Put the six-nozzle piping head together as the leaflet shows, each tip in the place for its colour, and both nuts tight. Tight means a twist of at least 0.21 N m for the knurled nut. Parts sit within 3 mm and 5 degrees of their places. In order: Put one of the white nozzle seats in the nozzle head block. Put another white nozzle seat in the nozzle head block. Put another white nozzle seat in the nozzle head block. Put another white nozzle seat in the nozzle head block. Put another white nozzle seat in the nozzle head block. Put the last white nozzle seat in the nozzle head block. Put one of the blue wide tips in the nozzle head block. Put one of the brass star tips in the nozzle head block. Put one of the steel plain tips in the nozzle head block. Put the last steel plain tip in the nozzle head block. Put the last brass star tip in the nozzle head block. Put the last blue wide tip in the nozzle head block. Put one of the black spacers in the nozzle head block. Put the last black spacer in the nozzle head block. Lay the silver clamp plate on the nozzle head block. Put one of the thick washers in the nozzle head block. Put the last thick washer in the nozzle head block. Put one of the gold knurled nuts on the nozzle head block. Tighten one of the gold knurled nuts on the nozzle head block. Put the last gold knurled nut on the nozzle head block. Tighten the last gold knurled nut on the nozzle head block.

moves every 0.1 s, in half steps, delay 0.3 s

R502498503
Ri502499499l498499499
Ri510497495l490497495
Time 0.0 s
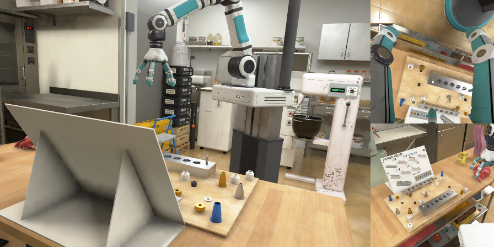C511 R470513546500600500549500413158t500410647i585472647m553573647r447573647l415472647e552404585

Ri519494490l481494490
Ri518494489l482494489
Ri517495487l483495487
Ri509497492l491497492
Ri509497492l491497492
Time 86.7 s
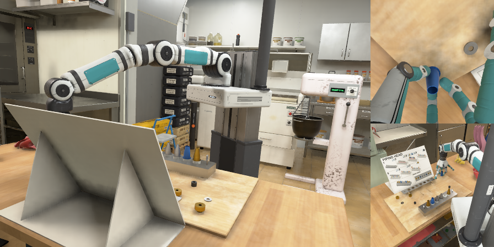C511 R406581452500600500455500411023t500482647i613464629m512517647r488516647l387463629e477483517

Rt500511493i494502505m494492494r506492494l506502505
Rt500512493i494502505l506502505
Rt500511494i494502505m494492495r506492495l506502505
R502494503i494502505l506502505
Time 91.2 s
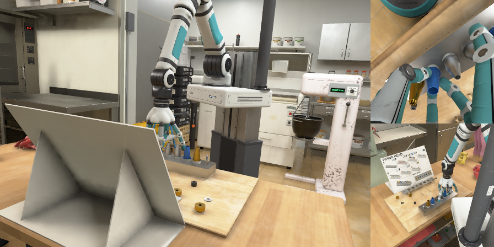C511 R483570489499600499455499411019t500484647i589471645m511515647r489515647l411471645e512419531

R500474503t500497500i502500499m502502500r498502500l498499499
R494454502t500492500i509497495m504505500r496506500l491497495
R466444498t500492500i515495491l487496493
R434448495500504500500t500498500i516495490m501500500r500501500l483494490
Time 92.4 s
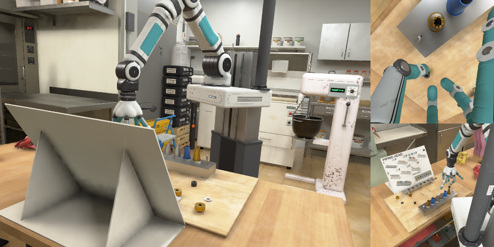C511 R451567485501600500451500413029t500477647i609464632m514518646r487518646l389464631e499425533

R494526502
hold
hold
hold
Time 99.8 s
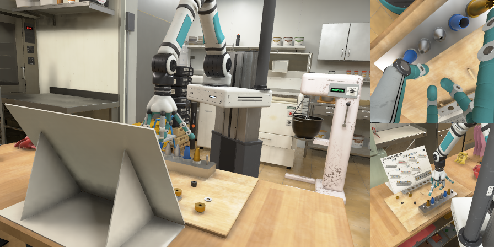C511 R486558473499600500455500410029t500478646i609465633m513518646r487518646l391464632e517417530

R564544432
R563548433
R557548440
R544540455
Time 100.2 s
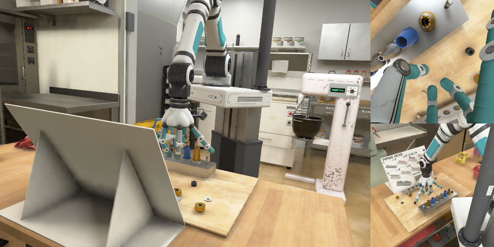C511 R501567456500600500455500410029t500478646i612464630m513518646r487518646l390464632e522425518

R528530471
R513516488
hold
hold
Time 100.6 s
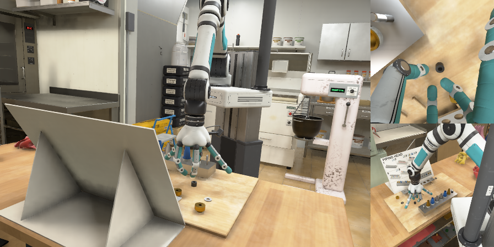C511 R514577443500600501455500410029t500478646i612464630m513518646r487518646l390464632e527436507

hold
R501506502
R501512502
R501516502
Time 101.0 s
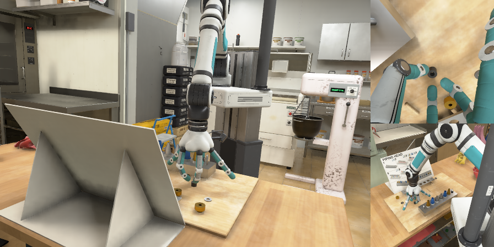C511 R515579441500600500455500410029t500478646i612464630m513518646r487518646l390464632e528438505

R500514503t500501501m500500501l497499497
R500510503t500504501m498497501r502497501
R500506503t500505500m497497500
Rt500506499m496495499r503496500
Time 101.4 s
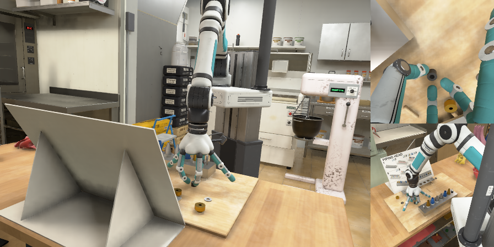C511 R515582441500600500455500410029t500478646i612464630m513518646r487518646l390464632e528440504

R502500503t500506500m496495500r504495500
Rt500505500m497496500r503495500
Rt500505500m497496500r503495500
Rt500502498m499498498r502498498
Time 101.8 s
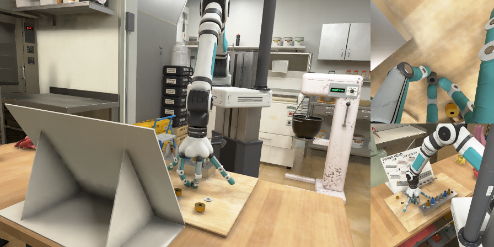C511 R515584441500600500455500410020t500483647i612464630m511515647r489515647l391464632e527441503

Rt500506496i499500500m496495496r504495496l498499498
Rt500510494i496501503m494492495r506492494l502500501
R500496503t500511494i494502505m494492495r506492494l505501504
R501480504t500511494i495502504l506502505
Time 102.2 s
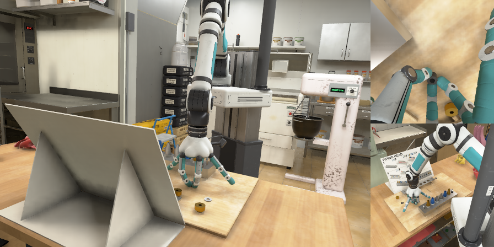C511 R515584441500600499455499410014t500486648i612464630m509513647r491512648l390464632e527441503

R503462508i497501502l504502503
R511442522i498500501
R518430537l502501501
R521426549i502499499l504501502
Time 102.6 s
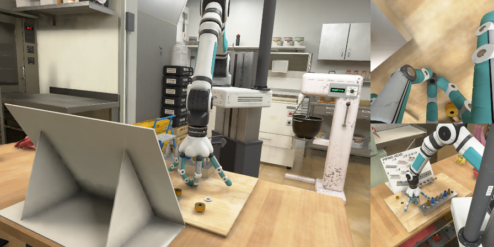C511 R515583441500600500455500410012t500487646i602467638m509512646r491512646l397466638e528440504

R525430556l505501503
R528436561l506502503
R531446564
R531476564r506493495l504502502
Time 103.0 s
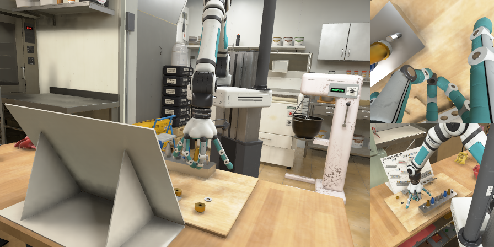C511 R518569448500600499456499410012t500487646i597468642m509512646r491512646l401468640e530428513

R527508560l505502502
R516528535
R505532514502500499500
R501520504
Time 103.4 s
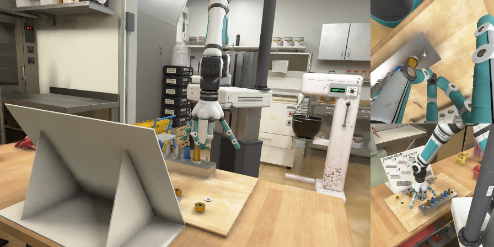C511 R525559462500600499455499410012t500487646i600467640m509512646r491512646l407470643e534416525

hold
R500498503
hold
hold
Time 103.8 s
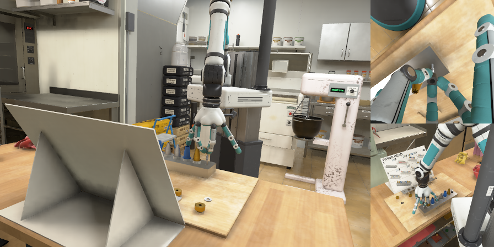C511 R527565466500600500455500410012t500487646i600467640m509512646r491512646l411471645e535418524

R500502503
R500506503
R500508503
R501508502
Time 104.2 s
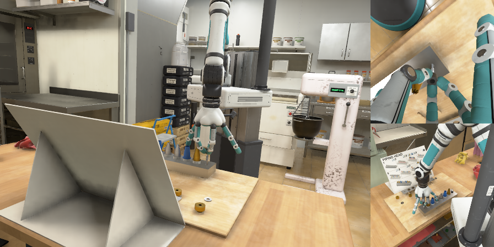C511 R527565466500600500455500410012t500487646i600467640m509512646r491512646l411471645e535418524

R501506502498500501500
R500504503
hold
hold
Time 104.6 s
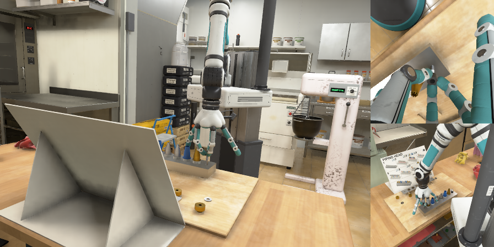C511 R527567466500600500455500410012t500487646i600467640m509512646r491512646l411471645e534419522

hold
R501508502
R501520502
R500528503
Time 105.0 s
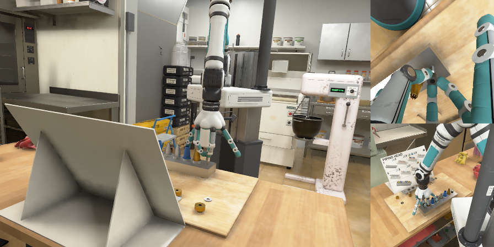C511 R527567466500600500455500410012t500487646i600467640m509512646r491512646l411471645e534419522

R500528503
R500522503
R500516503
hold
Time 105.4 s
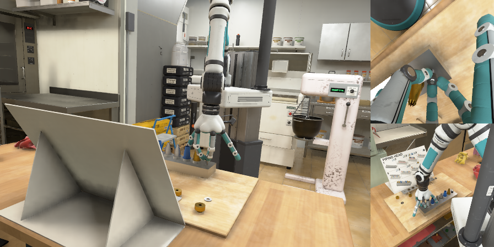C511 R527571466500600500455500410012t500487646i600467640m509512646r491512646l411471645e534421519

hold
Ri499500500m493492494r506494496
hold
Rt500508496m495494496r505495497
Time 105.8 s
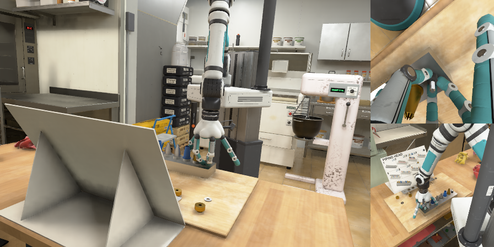C511 R527575466500600500455500410012t500487646i600467640m509512646r491512646l411471645e534424517

Rt500503499i501500500m498498499r502498499
Rt500499500i500500501m501500500r500500499
R500496503i501500500m501501500r500500499
Rr499501500
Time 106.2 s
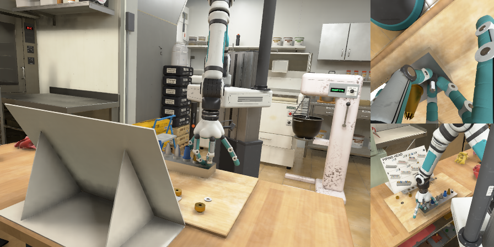C511 R527575466500600500455500410012t500487646i599468640m508512646r491512646l411471645e534424517

Rt500499500m500501500r499501500
R501496502l498499499
R501478502t500495499i502499499m502504500r497504500l497499499
R498458501t500492499i507498494m504506499r496507500l487496493
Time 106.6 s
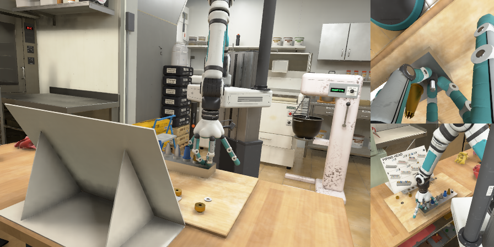C511 R527575466500600500455499410016t500485647i600467640m510513647r490513646l411471645e534424517

R488440494t500490500i508498494m506508500r494509500l484495490
R471434482t500489500i510497492m507509500r493510500l485495490
R446448465t500489500i507498494m507510500r493510500l490496492
R427470452t500489500i505498496m507510500r493510500l493497494
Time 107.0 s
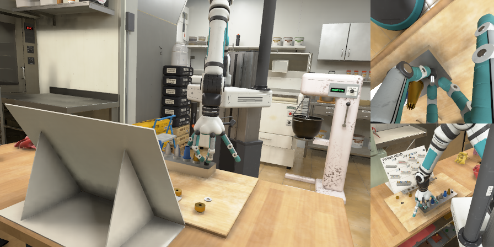C511 R527570466500600499455499410024t500480646i601467639m511516646r488516646l406470643e534421520

R418488444t500489500m507510500r493509500l495498496
R417500442t500489500m507510500r493509500
R417506445t500489500m507510500r493509500
R418512447t500490500i501500499m506508500r494508500
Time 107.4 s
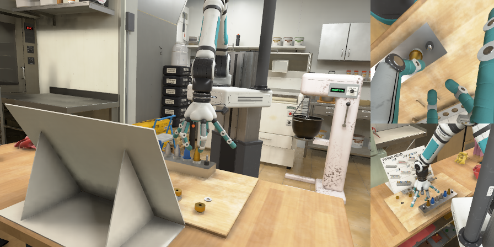C511 R516560458500600499456499410052t500466646i610464631m520527646r480528646l391464632e530419523

R419518445
R419522445
R421524447
R422528449
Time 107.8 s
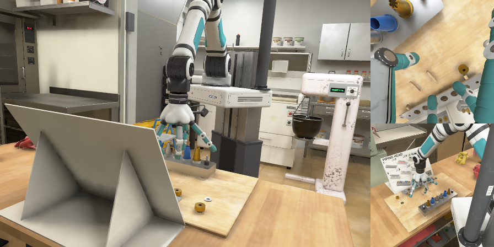C511 R497561445500600500455500410080t500452646i612463629m528538646r472539646l387463629e521428515

R427534452
R435538456
R452538469
R472532483
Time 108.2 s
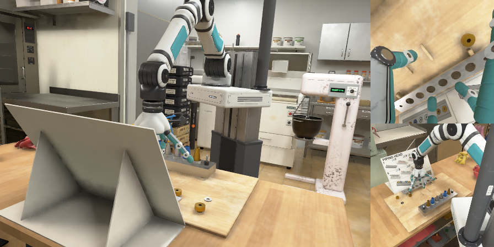C511 R479567433500600500456500410085t500449646i613463629m529541646r470541646l387463629e512442507

R490516493
hold
hold
R501498504500500500500
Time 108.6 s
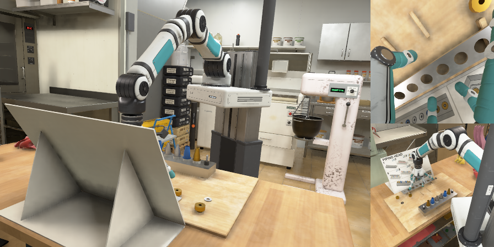C511 R468576425500600500455500410085t500449646i613463629m530541646r470541646l387463629e506457502

hold
hold
R501508502
R502518503
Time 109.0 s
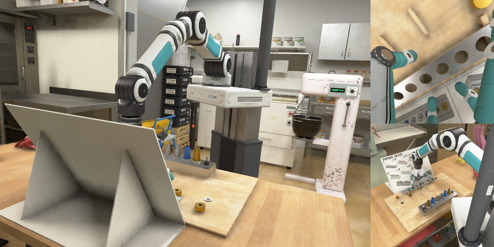C511 R468576424500600500455500410085t500449646i613463629m530541646r470541646l387463629e506458502

R502524503
R500520503t500501500m499499500r501499500
R500514503t500505500m497496500r503496500
R500508503
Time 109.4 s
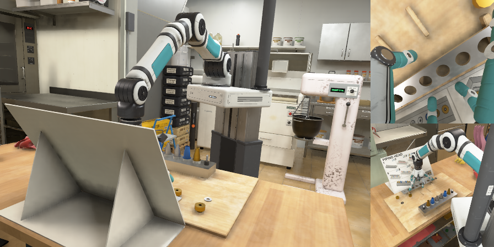C511 R468579425500600500455500410085t500449646i613463629m530541646r470541646l387463629e505459501

Rt500505500m497496500r503496500
R502498503t500504500m497496500r503497500
Rt500505500m497496500r503497500
Rt500504500m501500500r502497500
